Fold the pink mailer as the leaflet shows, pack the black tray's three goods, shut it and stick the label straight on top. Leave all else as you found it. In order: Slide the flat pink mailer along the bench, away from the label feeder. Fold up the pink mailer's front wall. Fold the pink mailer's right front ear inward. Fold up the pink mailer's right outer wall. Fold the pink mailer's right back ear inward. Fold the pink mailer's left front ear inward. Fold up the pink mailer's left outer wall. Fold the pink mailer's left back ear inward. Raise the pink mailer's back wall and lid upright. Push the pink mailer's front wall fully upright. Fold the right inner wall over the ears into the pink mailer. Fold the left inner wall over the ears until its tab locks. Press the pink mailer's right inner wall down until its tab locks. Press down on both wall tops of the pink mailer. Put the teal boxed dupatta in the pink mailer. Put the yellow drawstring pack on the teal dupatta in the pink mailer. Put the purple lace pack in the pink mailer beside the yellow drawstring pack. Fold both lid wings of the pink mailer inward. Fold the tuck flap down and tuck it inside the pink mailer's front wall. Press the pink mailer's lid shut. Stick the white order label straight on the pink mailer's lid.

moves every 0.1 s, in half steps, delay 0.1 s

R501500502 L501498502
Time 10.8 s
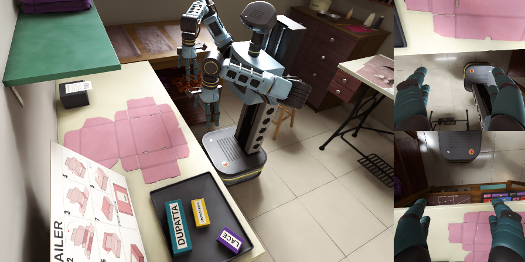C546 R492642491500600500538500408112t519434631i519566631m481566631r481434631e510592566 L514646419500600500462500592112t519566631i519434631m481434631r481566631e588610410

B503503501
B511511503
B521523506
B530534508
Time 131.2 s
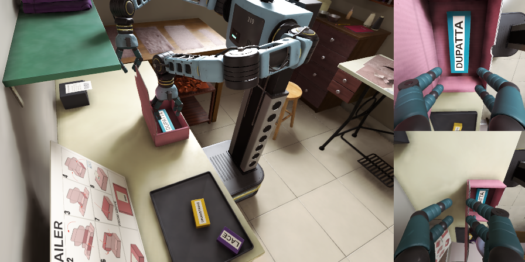C546 R432624457505596473591507541023t519480631i519519631m481520631r481480631e465563540 L476653421502600495592501539061t519538631i519461631m481461631r481538631e532574380

L558502376502508499500e586496431
Re499504496 L558502376502508499500e589496439
L558504376502508499500e590498448
L556506377502506499500e589500456
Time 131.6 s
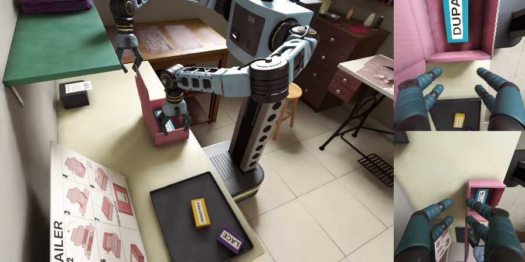C546 R433624457505596473591507541023t519480631i519519631m481520631r481480631e465562540 L485654400501600496594500534061t519538631i519461631m481461631r481538631e548573367

L553508376503506501500e583502465
L551512376500506500500
L548518375500506500500
L544522377500506500500
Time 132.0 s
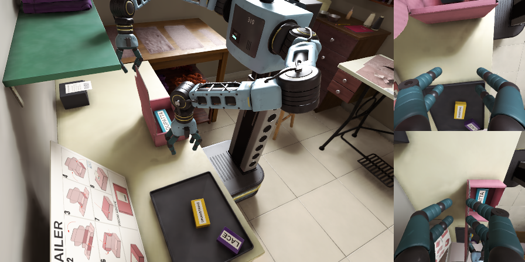C546 R433624457505596473591507541023t519480631i519519631m481520631r481480631e465563540 L494655378501600498595500531061t519538631i519461631m481461631r481538631e563573360

L543526376501508502500
L543524376501508502500
L543524376500508500500e528508495
L542524377500506500500
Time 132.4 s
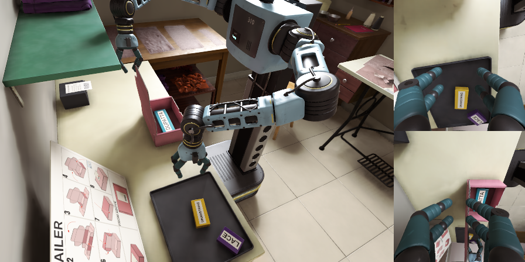C546 R433624457505596473591507541023t519480631i519519631m481520631r481480631e465563540 L502659357500600499596500526061t519538631i519461631m481461631r481538631e573576358

L542524377500504500500
L539522384500504500500
L529516419
L516508460
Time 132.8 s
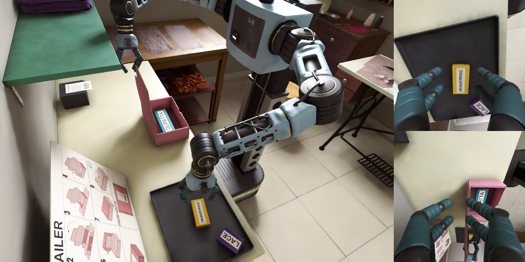C546 R433624457505596473591507541023t519480631i519519631m481520631r481480631e465563540 L509664335500600501597500523061t519538631i519461631m481461631r481538631e576578357

L503500491
hold
hold
hold
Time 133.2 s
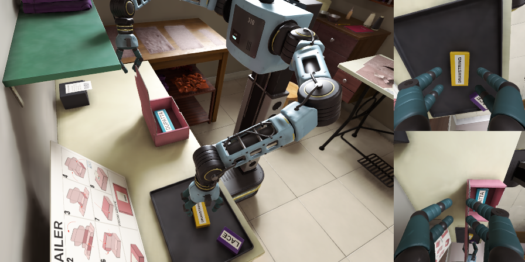C546 R433624457505596474591507541023t519480631i519519631m481520631r481480631e465563540 L511665330500600500597500523061t519538631i519461631m481461631r481538631e575579357

hold
L501498504
hold
hold
L501498504
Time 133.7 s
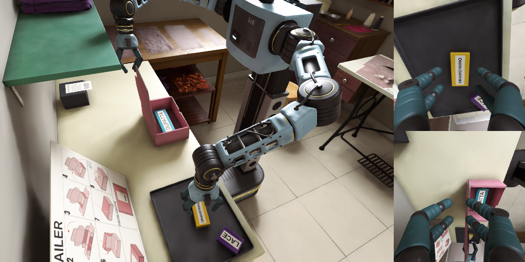C546 R433624457505596474591507541023t519480631i519519631m481520631r481480631e465563540 L511665330500600500597500523061t519538631i519461631m481461631r481538631e575579357

hold
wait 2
L502520503t500496500i500505500m500505500r500495500
L504544502t500487498i500520497m500520497r500480497
L504562502t500494499i500509499m500509499r500491499
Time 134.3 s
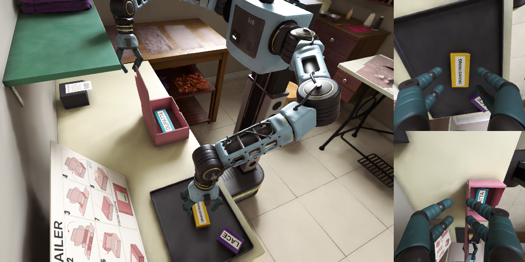C546 R433624457505596474591507541023t519480631i519519631m481520631r481480631e465563540 L511667330501600500597499523057t519536631i519464631m481463631r481536631e575579357

L504564502t500501500i500498500m500498500r500502500
L502544503
L502522503t500504501
L502504503e491500501
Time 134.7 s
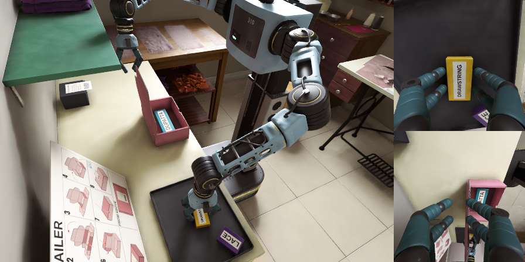C546 R433624457505596474591507541023t519480631i519519631m481520631r481480631e465563540 L511677330501600500597499523051t519534630i519467631m481467631r481533631e572584358

Le494496502
hold
hold
Lt500494500i500506500m500506500r500494500
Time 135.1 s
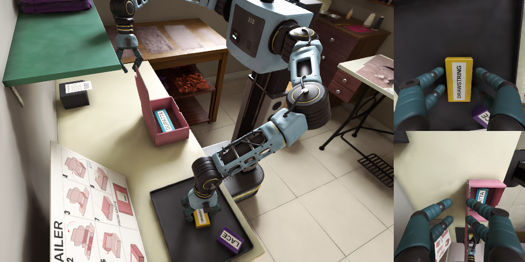C546 R433624457505596474591507541023t519480631i519519631m481520631r481480631e465563540 L511677330500600500597500523054t519535631i519465631m481465631r481535631e571583358

Lt500499500i500502500m500502500r500498500
Lt500495499i500508499m500508499r500492499
Lt500495500i500505500m500505500r500495500
Lm500505500
